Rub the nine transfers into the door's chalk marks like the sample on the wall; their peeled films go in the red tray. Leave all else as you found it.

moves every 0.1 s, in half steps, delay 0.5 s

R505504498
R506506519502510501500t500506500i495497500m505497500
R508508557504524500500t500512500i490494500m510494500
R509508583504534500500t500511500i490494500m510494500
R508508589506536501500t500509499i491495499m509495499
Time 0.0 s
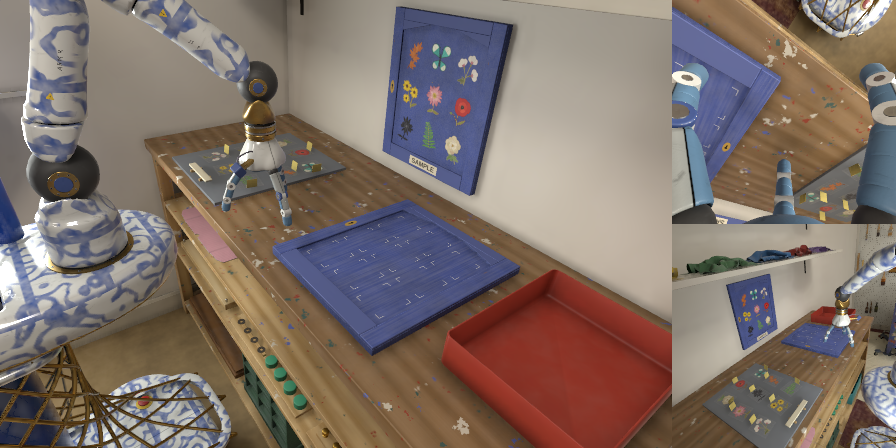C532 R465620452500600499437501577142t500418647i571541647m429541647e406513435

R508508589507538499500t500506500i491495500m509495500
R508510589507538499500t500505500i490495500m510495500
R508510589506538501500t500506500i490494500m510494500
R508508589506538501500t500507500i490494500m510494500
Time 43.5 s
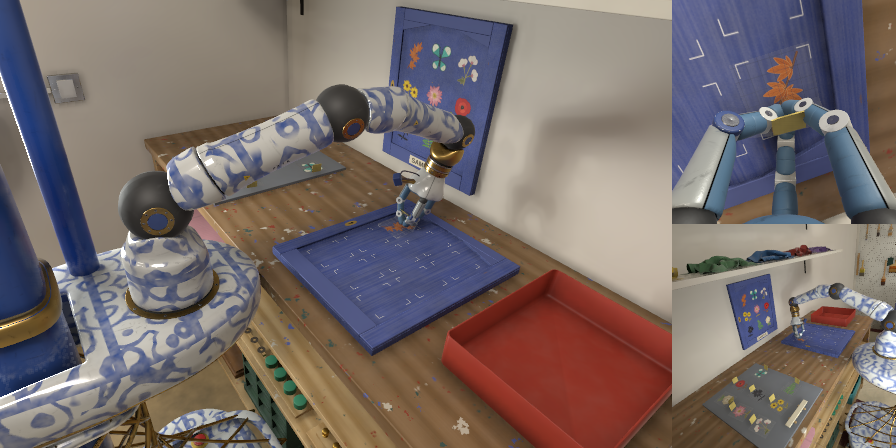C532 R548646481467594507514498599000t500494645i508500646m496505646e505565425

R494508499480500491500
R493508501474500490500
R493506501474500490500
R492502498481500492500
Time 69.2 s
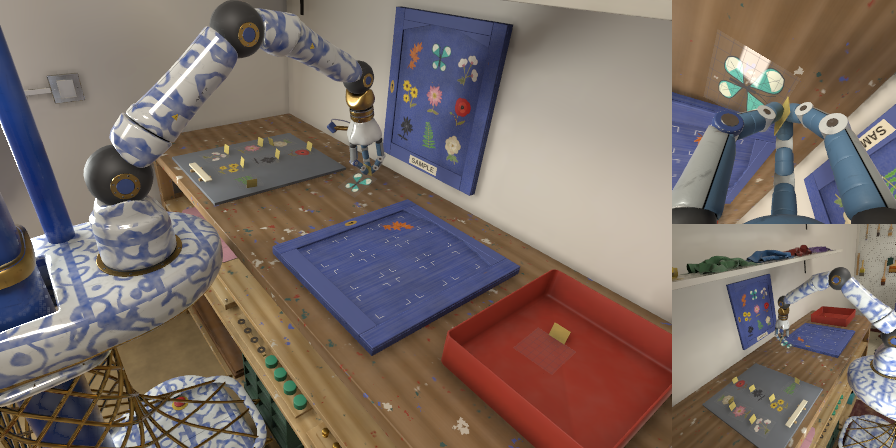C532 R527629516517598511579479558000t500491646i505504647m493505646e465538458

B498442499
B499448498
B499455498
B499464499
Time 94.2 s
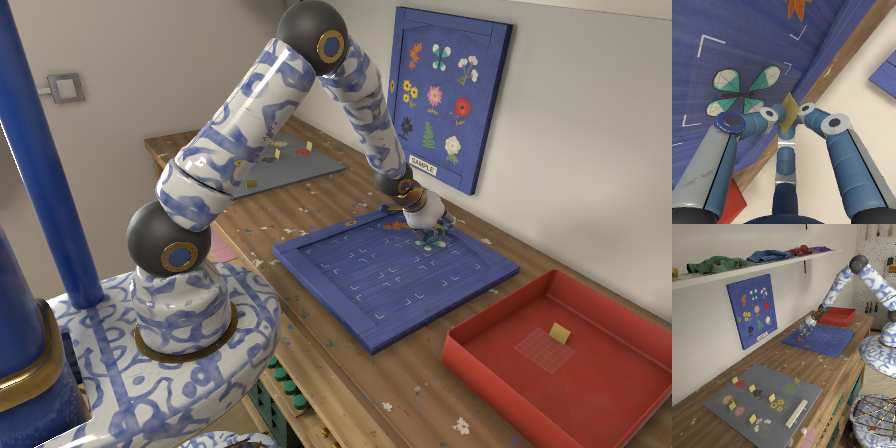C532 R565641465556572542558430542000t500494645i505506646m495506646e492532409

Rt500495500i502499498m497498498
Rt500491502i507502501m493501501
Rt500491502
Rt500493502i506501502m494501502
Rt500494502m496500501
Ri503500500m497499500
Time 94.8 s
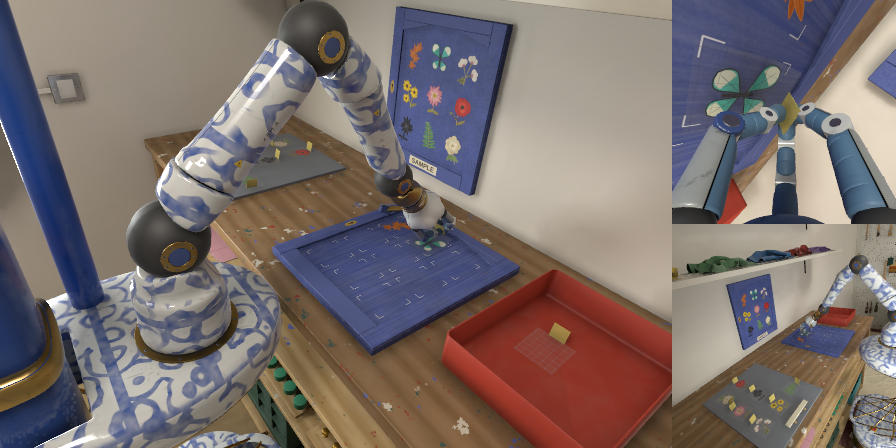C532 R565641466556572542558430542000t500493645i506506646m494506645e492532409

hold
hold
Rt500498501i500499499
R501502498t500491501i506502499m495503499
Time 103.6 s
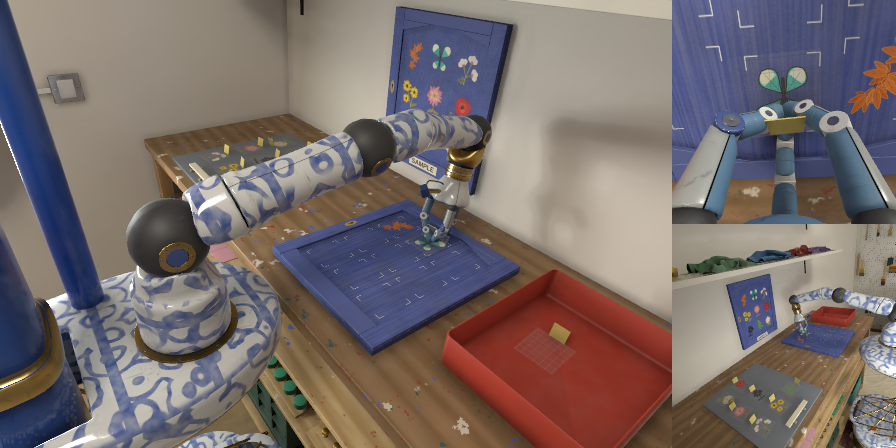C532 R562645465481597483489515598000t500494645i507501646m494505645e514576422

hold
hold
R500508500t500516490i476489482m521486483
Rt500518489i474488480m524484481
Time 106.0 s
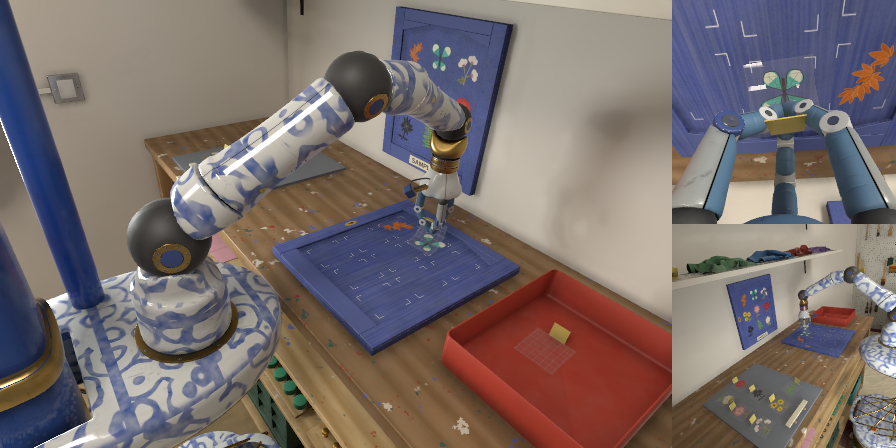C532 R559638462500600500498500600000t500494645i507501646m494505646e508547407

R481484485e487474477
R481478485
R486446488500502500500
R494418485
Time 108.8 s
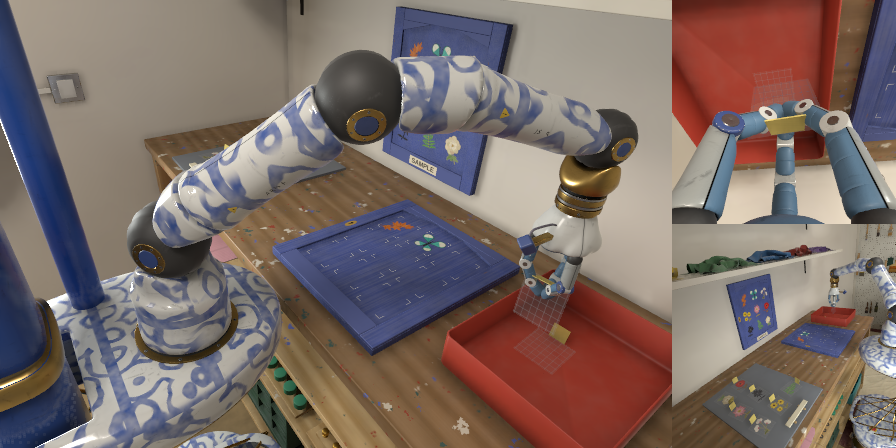C532 R585615383500600500500500600000t500493645i507501646m494505646e507540367

B502465502
B501472502
B500486501
hold
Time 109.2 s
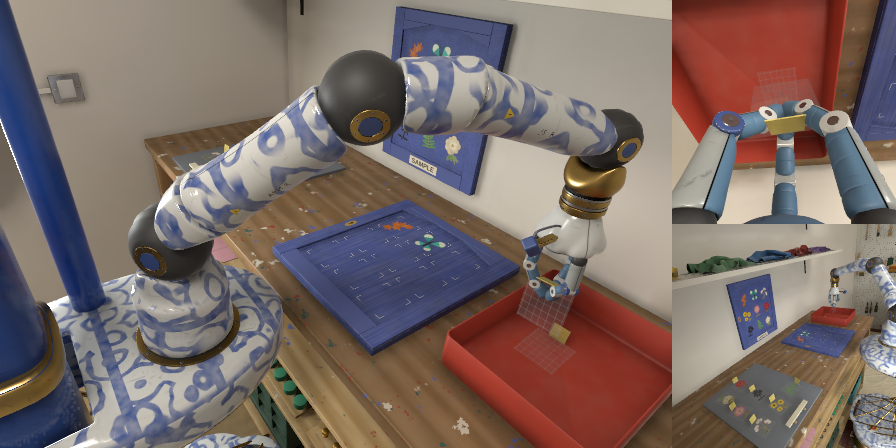C532 R589615379500600500500500600000t500493645i507501646m494505646e510540363

Rm518487486
hold
hold
hold
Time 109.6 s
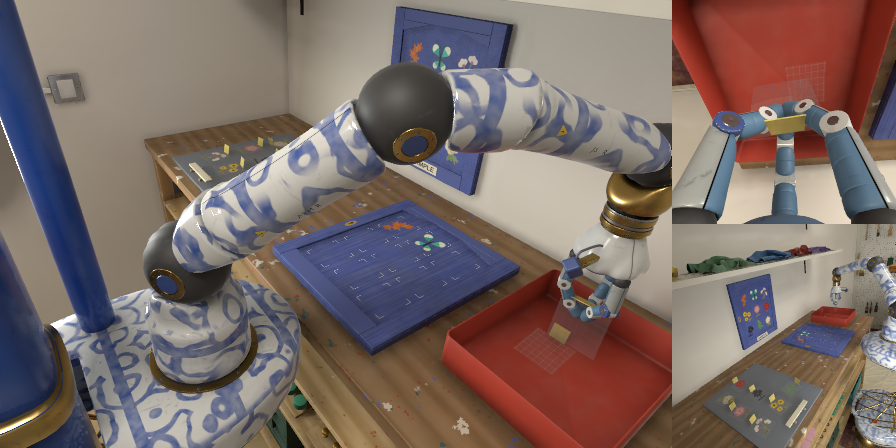C532 R596616370500600500500500600000t500493645i507501646m494505646e517540355

hold
R501536503
R502570505
R505586507
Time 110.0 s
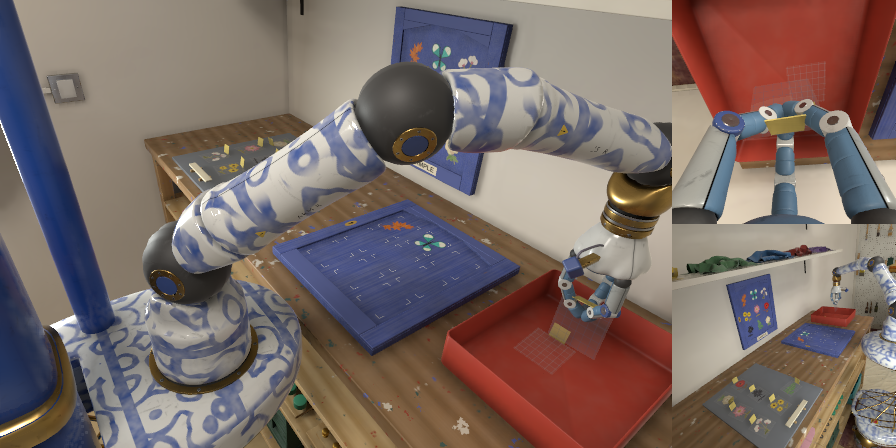C532 R596615371500600500500500600000t500493645i507501646m494505646e517540355

R507580508t500514492i479491486m521486483
R514570512t500516491i477489484m523485481
R523558517t500518489i475488481m525484478
R530548521t500513493i481492488m519487485
R532544524t500512493m518487486
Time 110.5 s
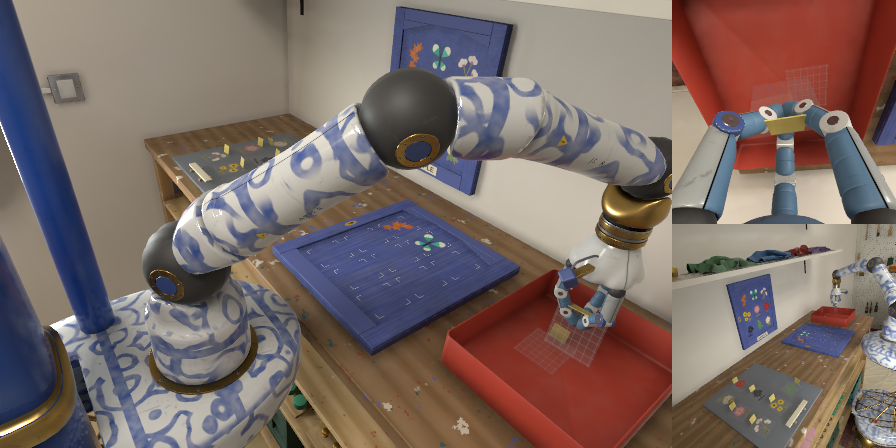C532 R596624372500600500500500600000t500493645i507501646m494505646e520543355

R532542524
R530538524
R520526513t500513493i480491487m520486485
Rt500512493i482492488m519487485
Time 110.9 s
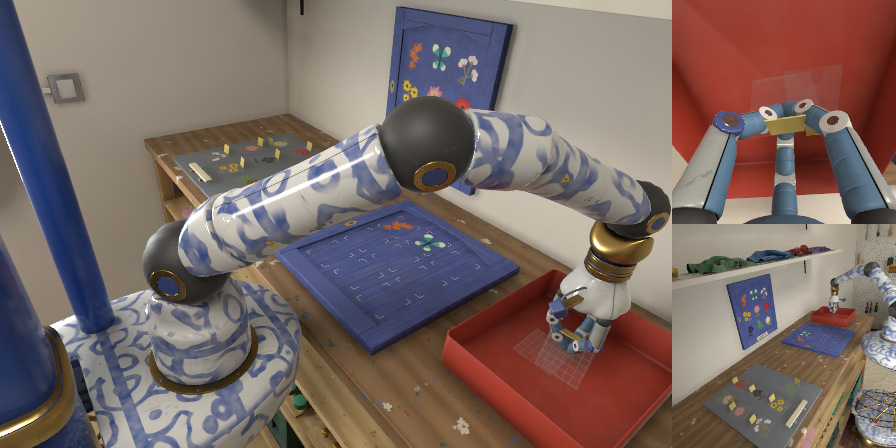C532 R600638374500600500500500600000t500494645i507501646m495505645e526551357

hold
R498502499
hold
R500502500t500512494i483492489m518487486
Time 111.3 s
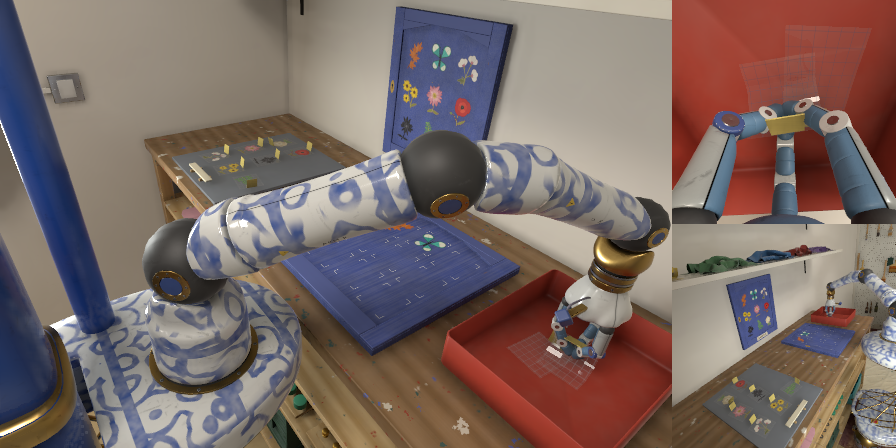C532 R606646379500600500499500600000t500493645i507501646m494505646e531561361

Rt500506497i491496495m509494494
Rt500499500i499500500m500500501
Ri501500500m499500500
Rt500498500i501501500m499500500
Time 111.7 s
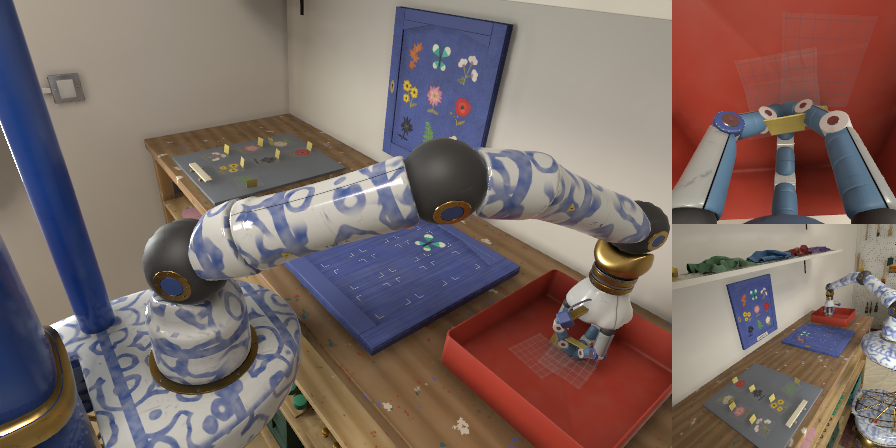C532 R606646380500600500499500600000t500493645i507501646m494505646e531560361

Ri502501500m499501499
Rt500497499i502502499m498501499
Rt500491500i507506500m491504499
Rt500489501i509508500m489505500
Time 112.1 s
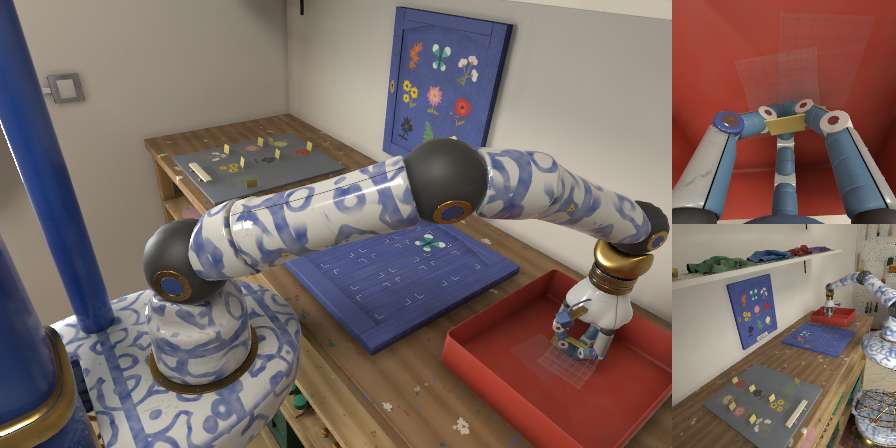C532 R606646380500600500499500600002t500491646i508502647m493506647e531560361

Rt500491501
Rt500495501m495502501
hold
hold
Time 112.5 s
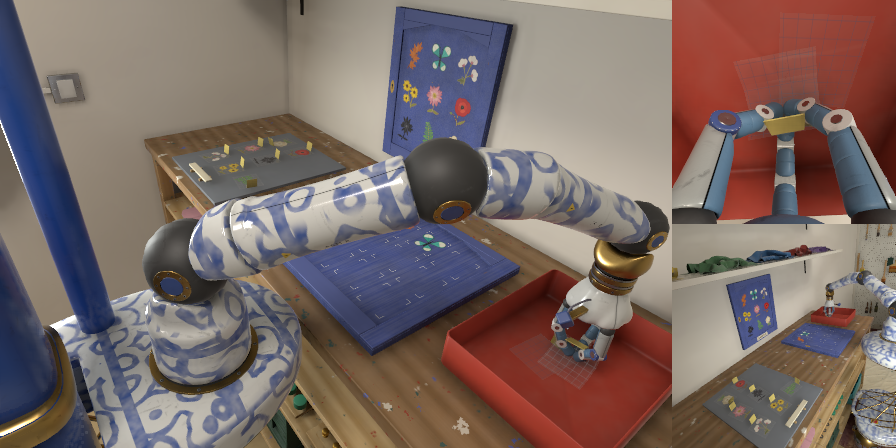C532 R606646380500600500499500600006t500489645i510503646m492507646e531560361

R500496500
R500486500
R500458500
R500424500
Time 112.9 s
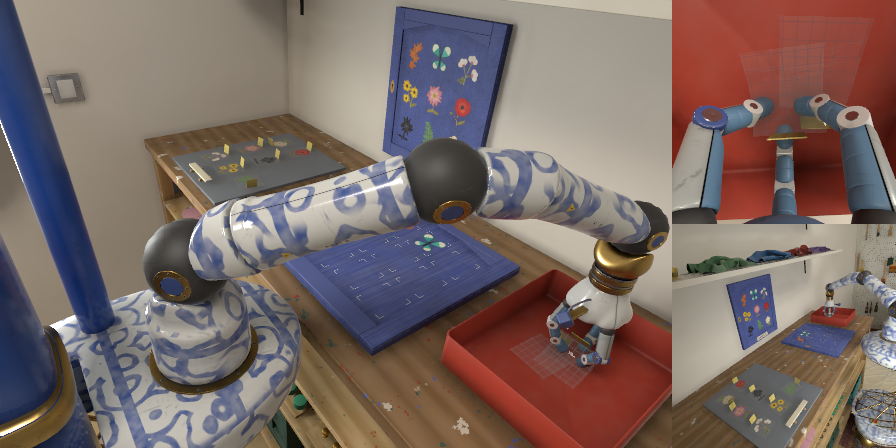C532 R606646379500600500499500600027t500479646i519510646m482511646e531560361

R500398500
R498392499
R498420499
R498462499
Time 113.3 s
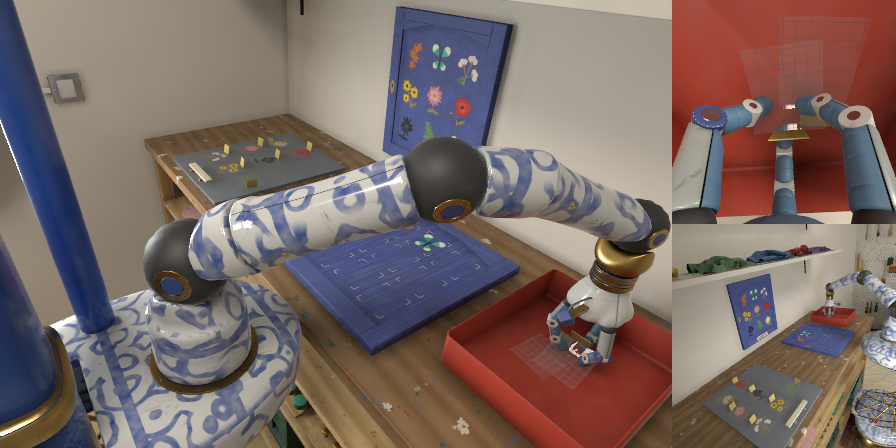C532 R606644380500600500499500600027t500478647i519510646m481511647e530559361

hold
hold
hold
hold
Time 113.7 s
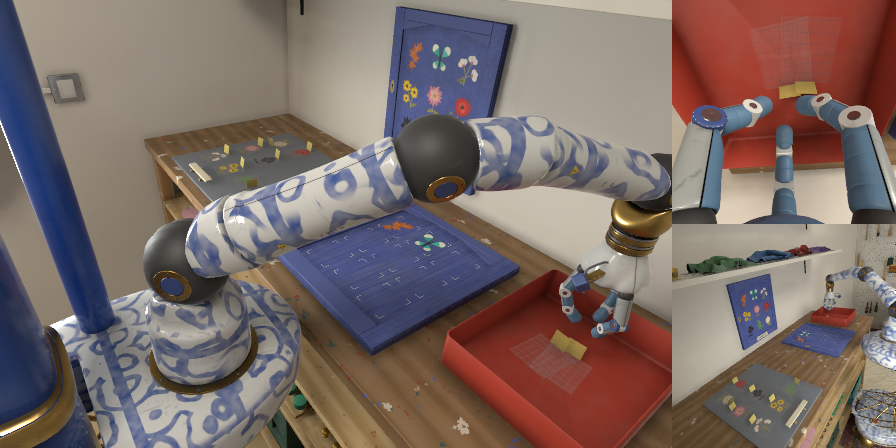C532 R607623379501600500500500600027t500478647i519510646m481511647e527552362

R499504502
hold
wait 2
R498502504
R496502520500502500500
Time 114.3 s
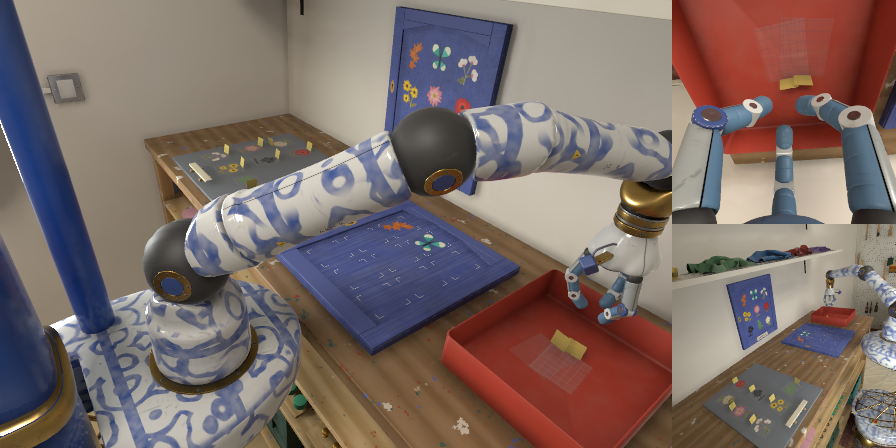C532 R606621380500600500500500600027t500478647i519510646m481511647e527552363

R489502549498504499500
R480504582496506498500
R470502613496510498500
R456502638496514495500
R439502658497518494500
R415502672497520494500e452460592
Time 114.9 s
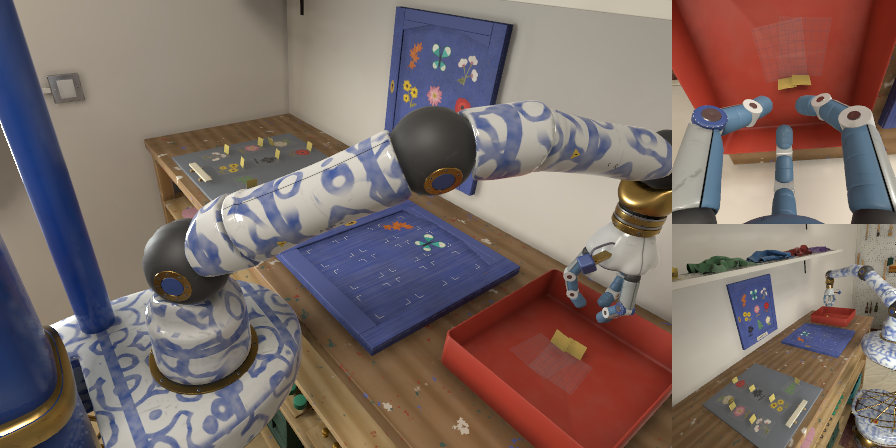C532 R606621382500600500501500600027t500478647i519510646m481511647e526552365

R395502680499524493500e439458599
R375502678502526492500e426456594
R355502669503530490500e414456585
R340502654506532489500e404454575
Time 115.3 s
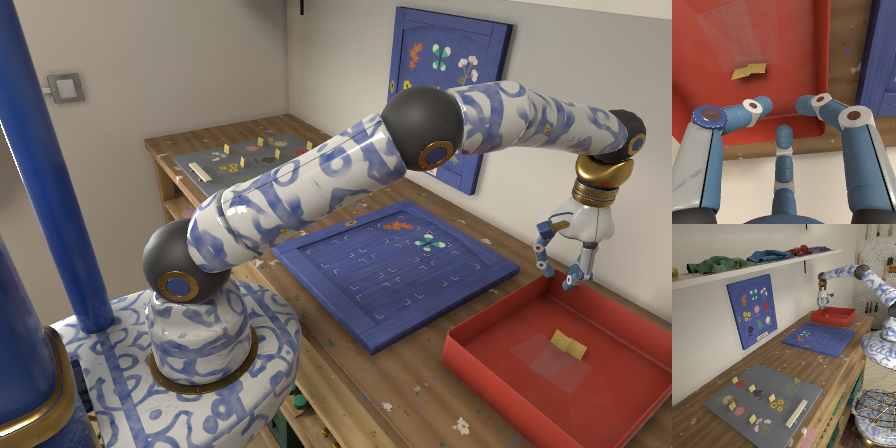C532 R597621411504600496511503599027t500478647i519510646m481511647e522547379

R328502639509534491500e397456562
R324500618513534493500e394456547
R322500596515536494500e394458531
R327500574516536495500e398462515
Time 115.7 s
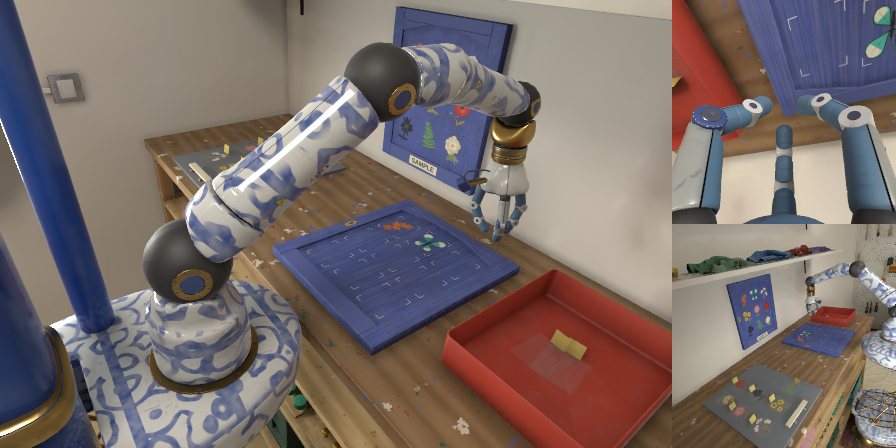C532 R576621444509599495526503596027t500478647i519510646m481511647e508538399

R336500554516534500500e405466503
R350500536517532502500e417470493
R368500524516530504500e428472486
R388500514514526503500e441476483
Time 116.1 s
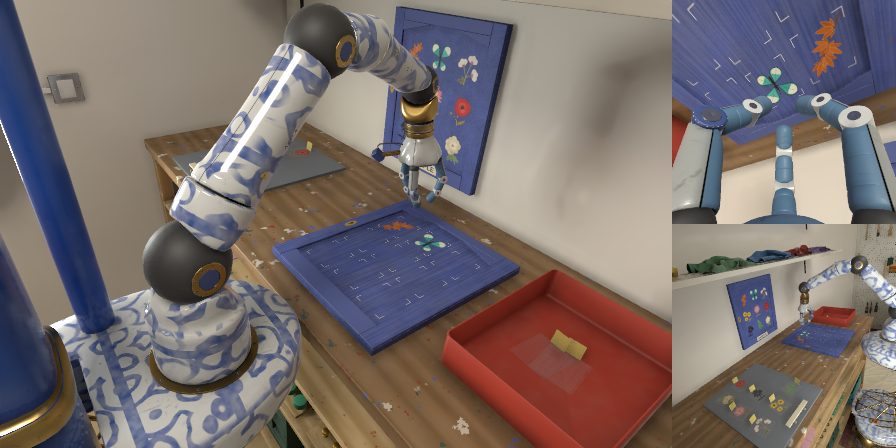C532 R541621471516599499549493587027t500478647i519510646m481511647e486530410

R408502506511522504500e453480481
R428502502509516505500e466486483
R453502499504512505500
R476502498503506504500
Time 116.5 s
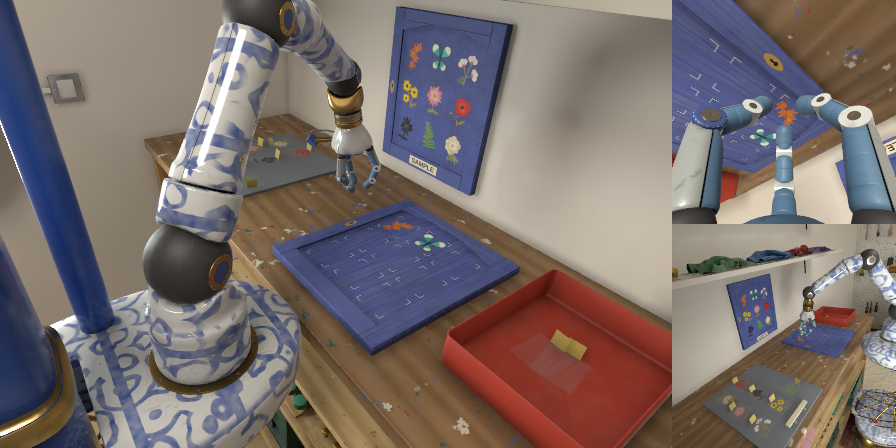C532 R508620482518598507568483571027t500478647i519510646m481511647e468524410

R493502501
hold
R500502500
hold
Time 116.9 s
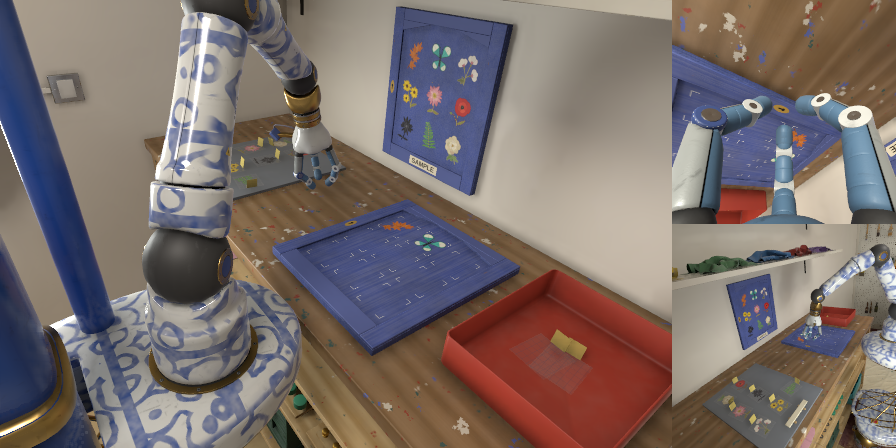C532 R491620484517598512578479559027t500478647i519510646m481511647e460521407

hold
B500503500
B500507500
B500512500
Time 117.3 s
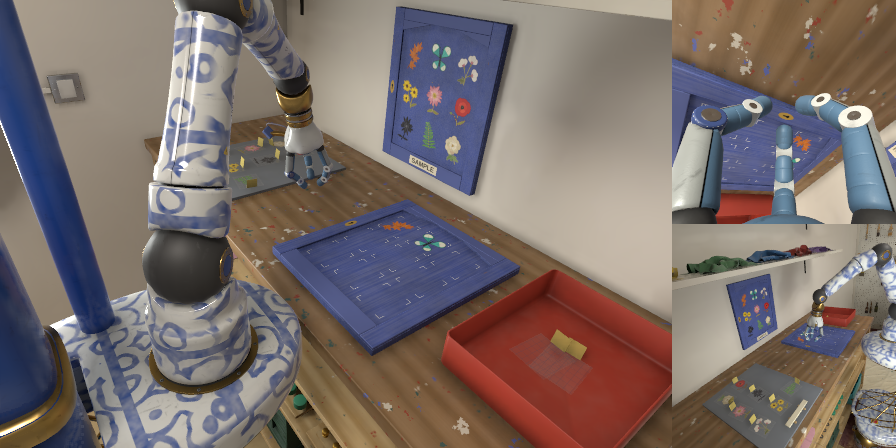C532 R489620484517598512579479558027t500478647i519510646m481511647e460521407

B500516500
B500520500
B500524500
B500528500
B500532500
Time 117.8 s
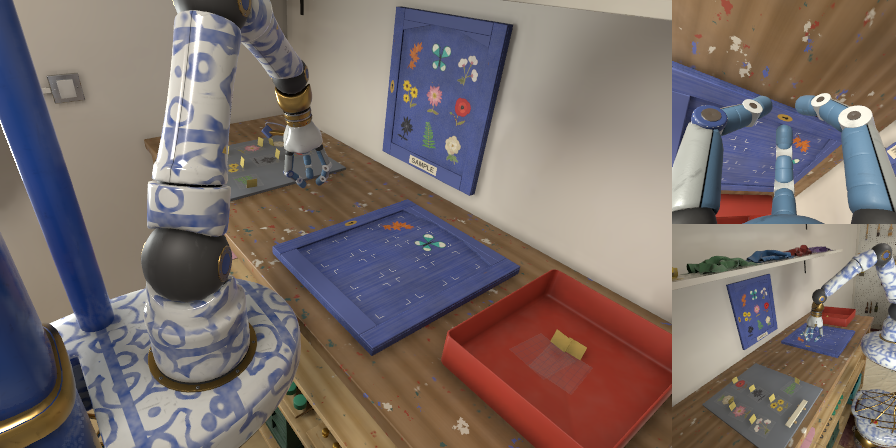C532 R487620486516598512579479558027t500478647i519510646m481511647e459521409

B500536501
B500539501
B500542500
B500545499
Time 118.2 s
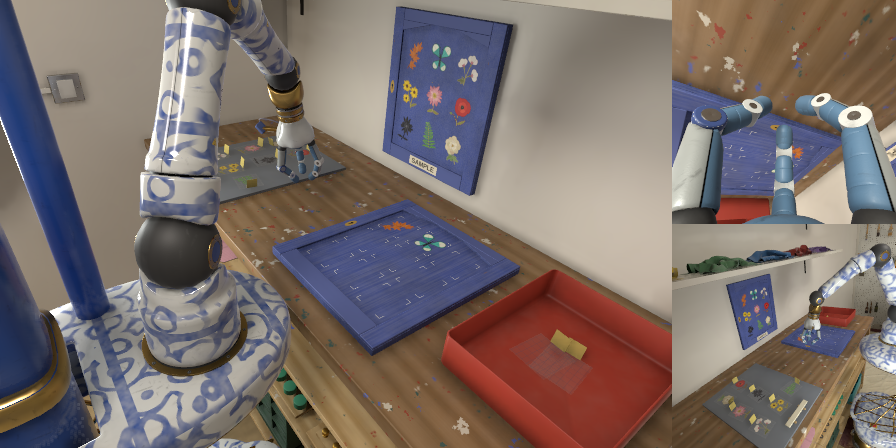C532 R481620493516598512579479558027t500478647i519510646m481511647e453521417

B500546500
B499547501
B500550501
B500553500
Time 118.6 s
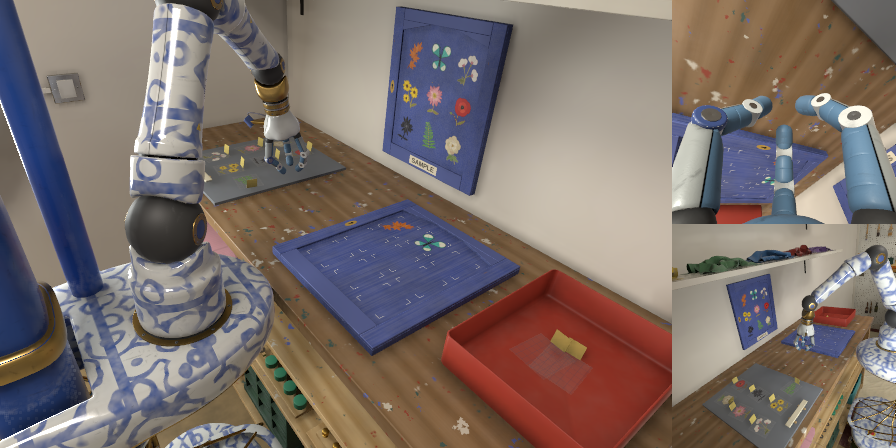C532 R471624512517598510579481559027t500478647i519510646m481511647e443520428

B500553500
B500554501
B500554501
B499553501
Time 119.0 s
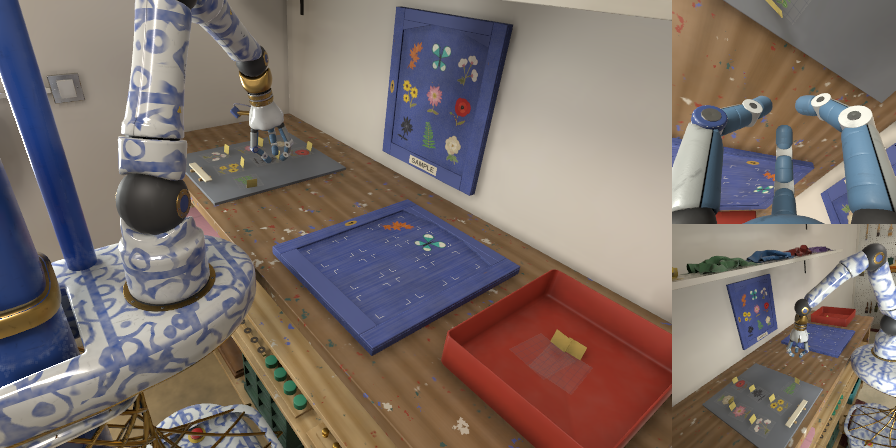C532 R460621524516598512579480558027t500478647i519510646m481511647e431518440

B499552501
B502551499
B501550500
B500549501
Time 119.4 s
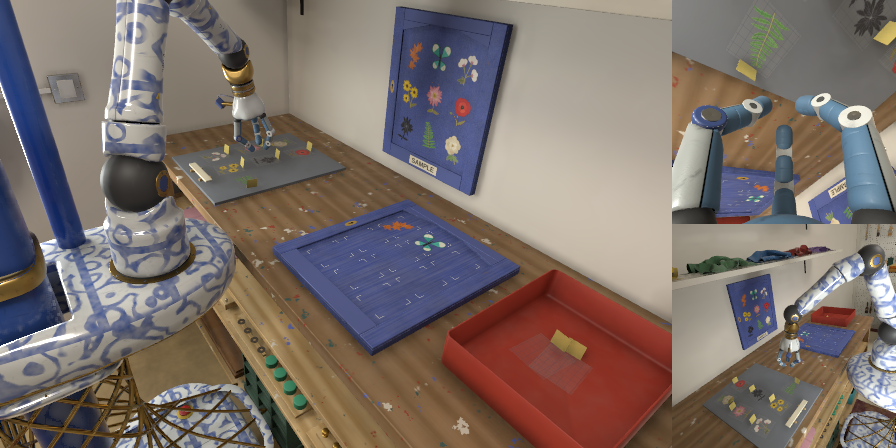C532 R439618540518597514578477558027t500478647i519510646m481511647e419519459

B500547500
B500544500
B499540500
B500536499
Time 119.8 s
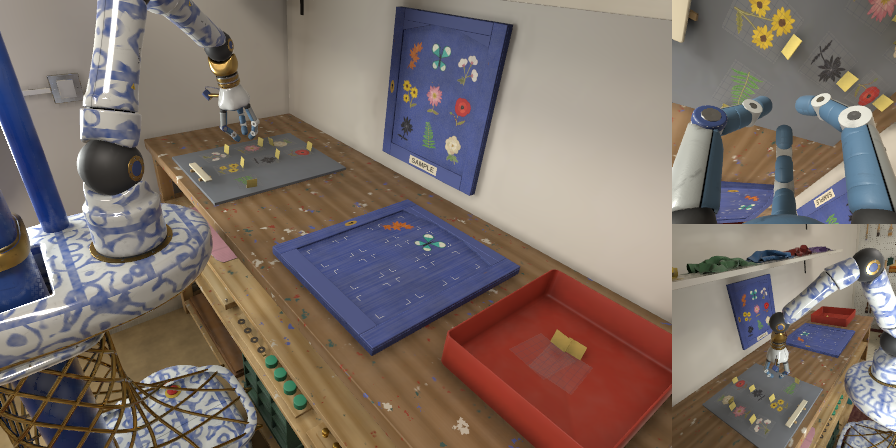C532 R432620558517598512579479558027t500478647i519510646m481511647e408520479

B499535500
B499533501
B500528500
B500523500
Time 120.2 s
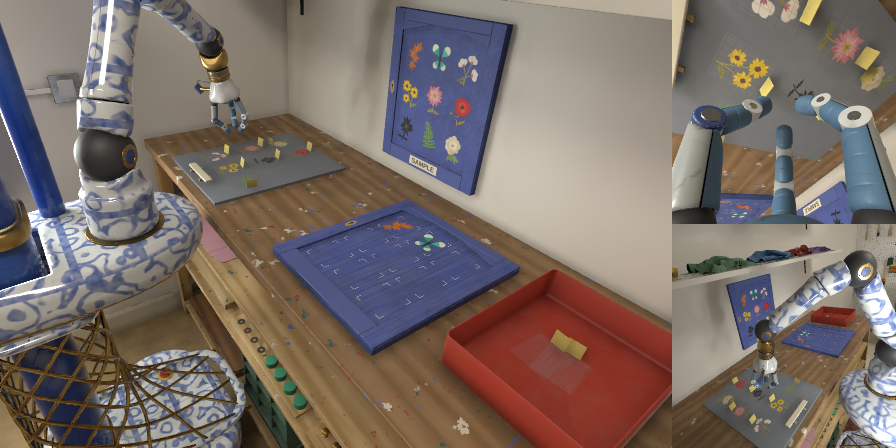C532 R427620571515598513579480558027t500478647i519510646m481511647e396520495

B500519501
B500515501
B501510500
B500506500
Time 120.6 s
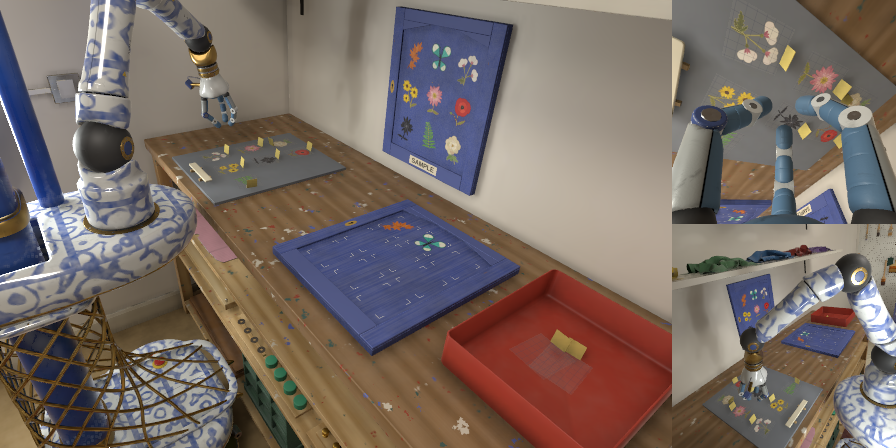C532 R414620584517598512579479558027t500478647i519510646m481511647e386521506

hold
hold
hold
hold
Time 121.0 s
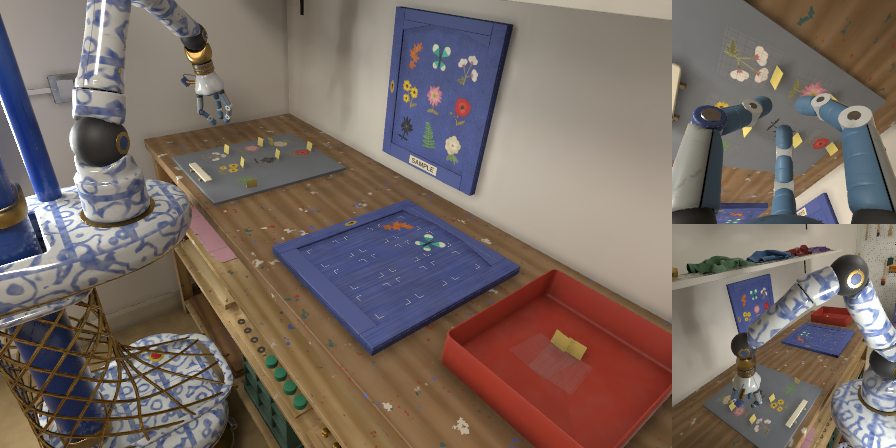C532 R410620589517598512579479558027t500478647i519510646m481511647e382521512

hold
R509528500500496500500t500502500i498500500m501499500
R519558503500492500500t500504499i496498499m504497499
R522574505500492500500t500501500i499499500m501499500
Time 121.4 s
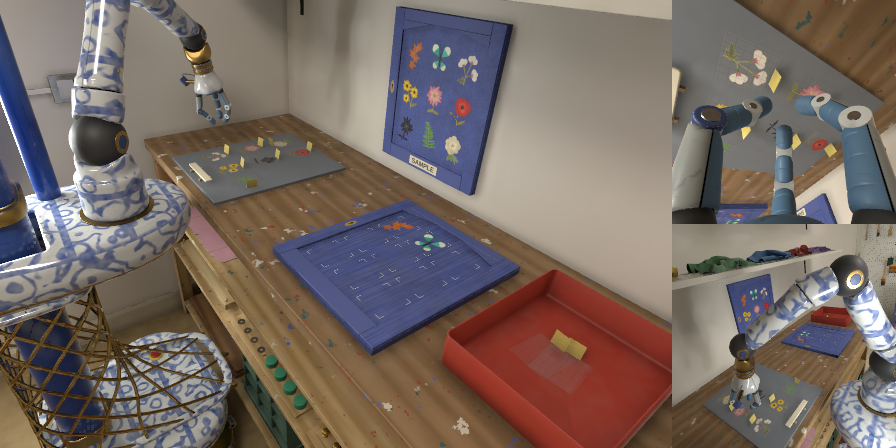C532 R410620589516598512579479558027t500478647i519510646m481511647e382521512

R520572504500492500500
R515564501500492500500
R509556500
R503548499
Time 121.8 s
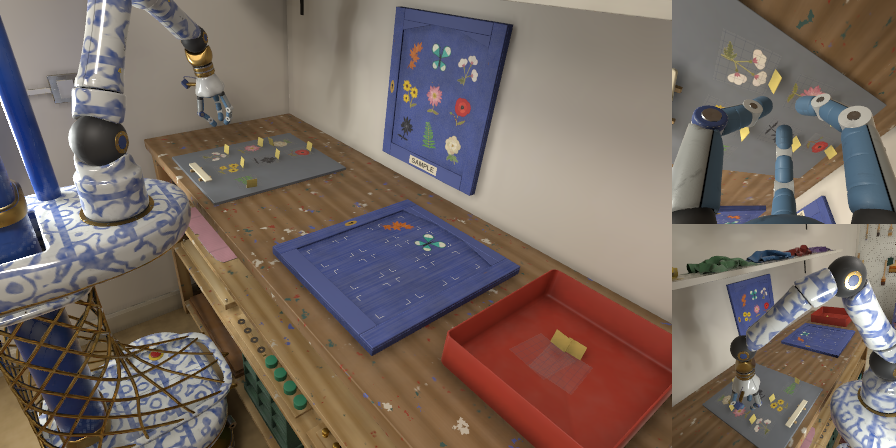C532 R412626590516598513577480560025t500480647i518510646m482510647e383522515

R499540497
R497524496
hold
hold
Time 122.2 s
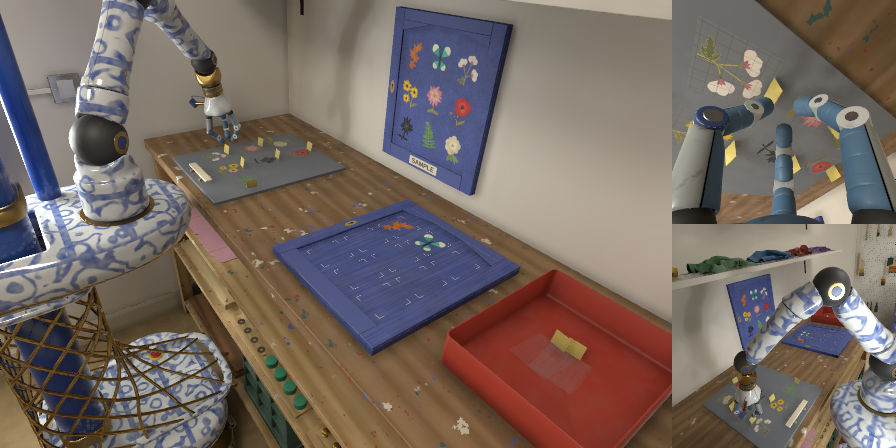C532 R415641590515598513574480564024t500480647i517509646m483510647e386527522

hold
hold
hold
R500496500
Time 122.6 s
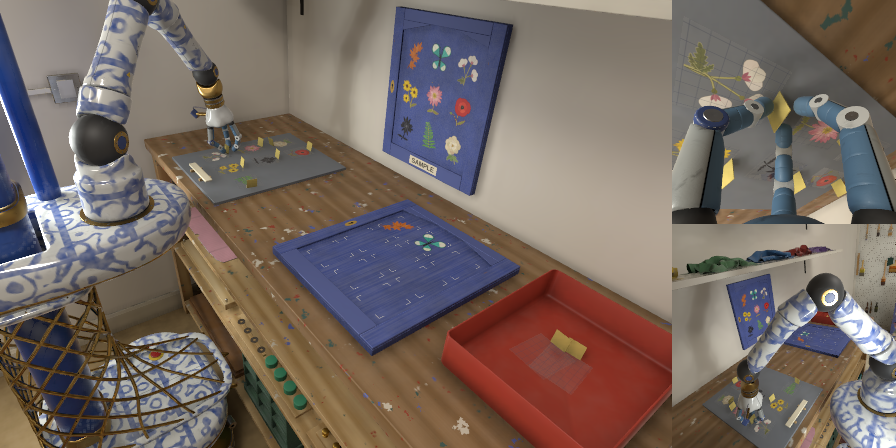C532 R414646590515598513574480564024t500480647i517509646m483510647e387529524

hold
R500496500
hold
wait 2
R499502497500498500500t500505500i496498500m504498500
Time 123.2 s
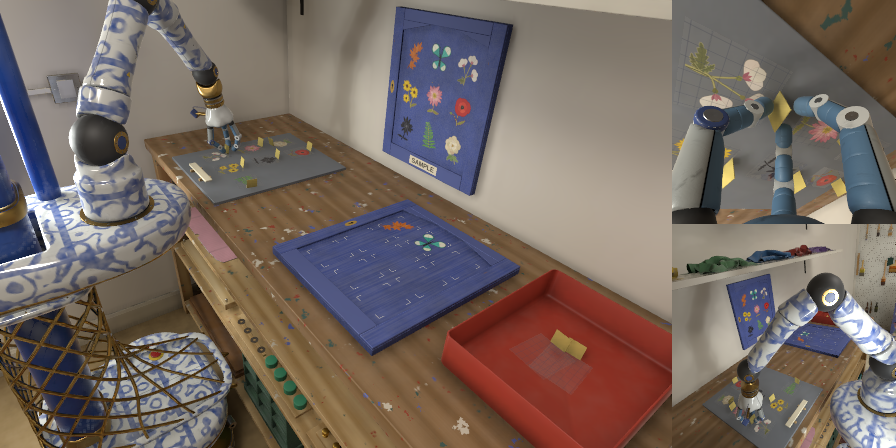C532 R414645590515598513574480564024t500480647i517509646m483510647e387529524

R496504495
Rt500505500m505497500
Rt500505500i496498500m505497500
R500500500t500505500i496498500m505497500
Rt500505500i496498500m505497500
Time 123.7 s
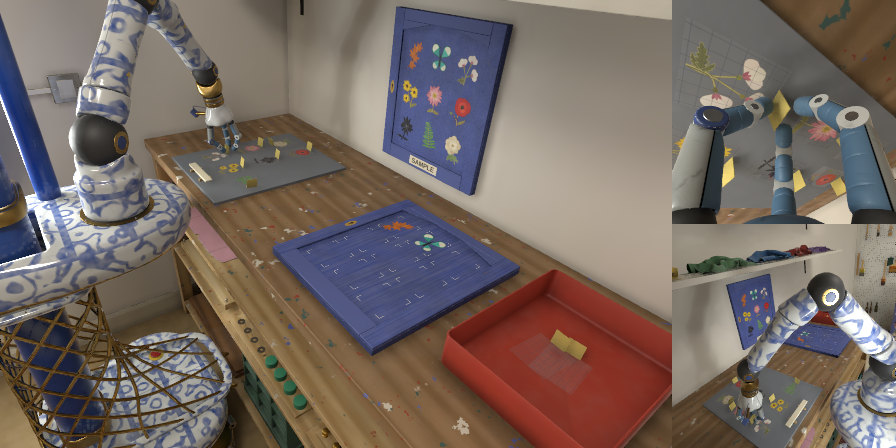C532 R414645590515598513574480565023t500481647i517509646m483510647e387529524

Rt500505500i496498500m505497500
Rt500501500i496498500m505497500
Rt500500499i496497500m505496499
Ri495497500
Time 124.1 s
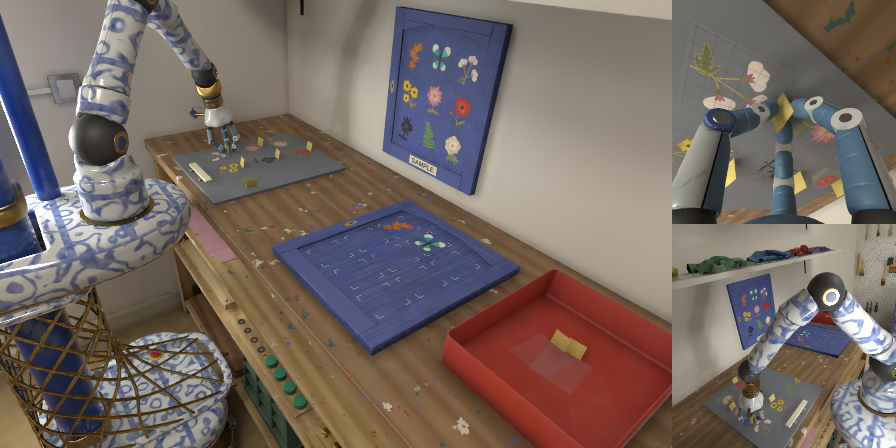C532 R414645590515598513573480565010t500488647i512507646m489506647e387529524

R500496500i495497500
R500472500t500505498i496497497m505497497
R503446499t500508497i493496494m509495494
R509430496
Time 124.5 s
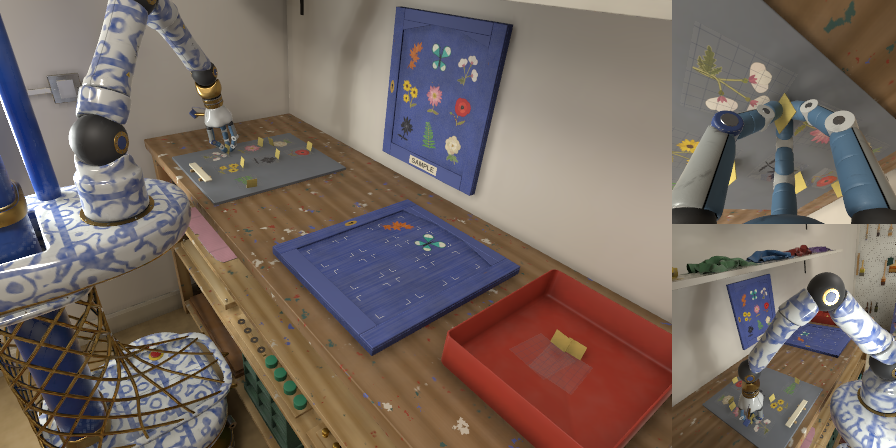C532 R414645590515598513573480565003t500489647i508505647m494504648e387529524

R523434495
R556456485500502500500
R588480477
R606492474500502500500
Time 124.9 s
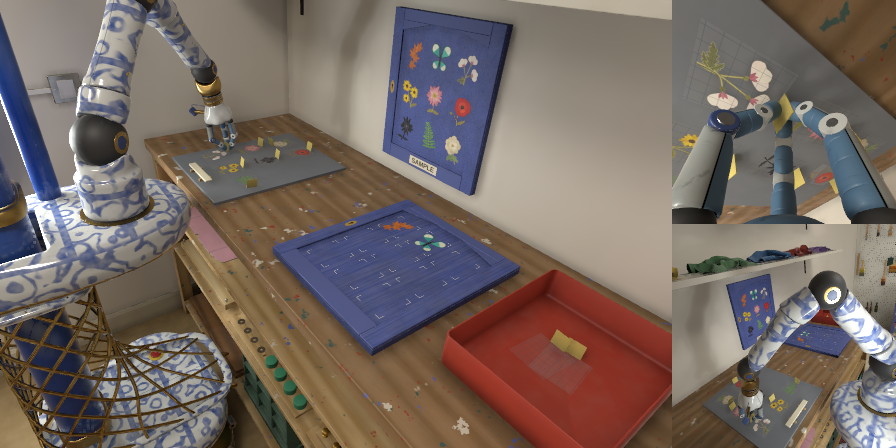C532 R414638589515598513573480565000t500490646i507504646m495503647e386527521

R609496471500504500500
R608498470501504498500
R608498470501504498500
R609498471
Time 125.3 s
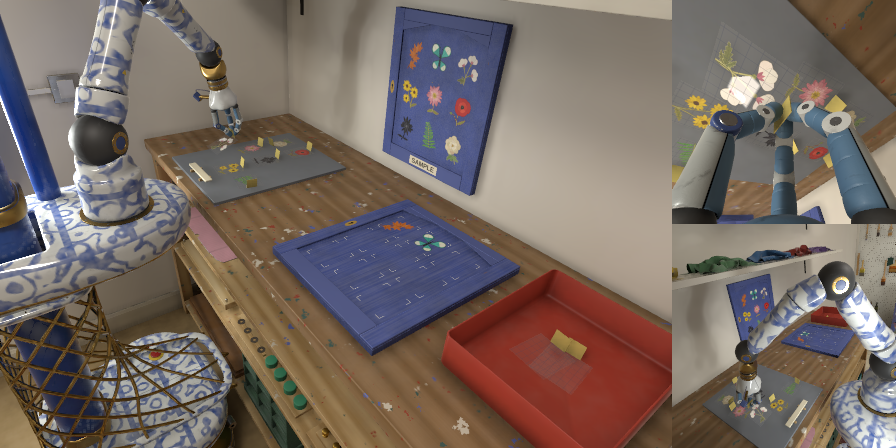C532 R425630587515598514574480564000t500491646i507504646m495503647e390524515

R608498473500504500500
R607498472500504500500
R607498472501504498500
R608496470501504498500
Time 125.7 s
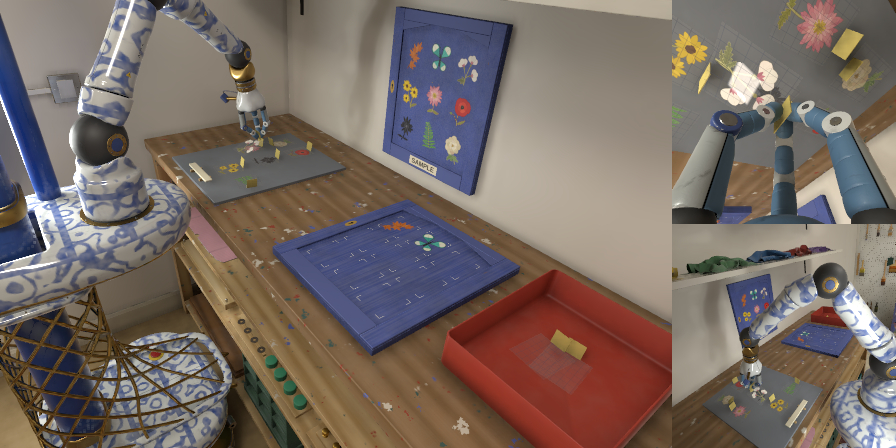C532 R450630580516598513576480562000t500491646i507504646m495503647e400526514

R602498472
R565498481
R524500493
hold
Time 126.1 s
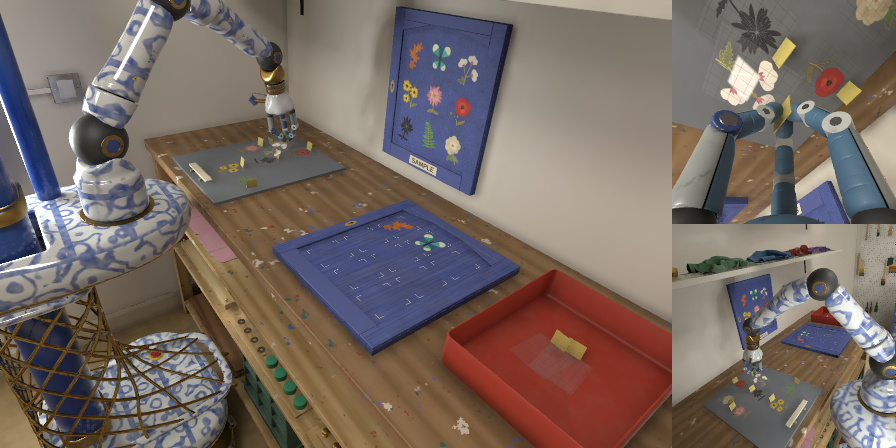C532 R472629574516598513577480560000t500491646i507504646m495503647e411530514

hold
hold
B500497500
B500491500
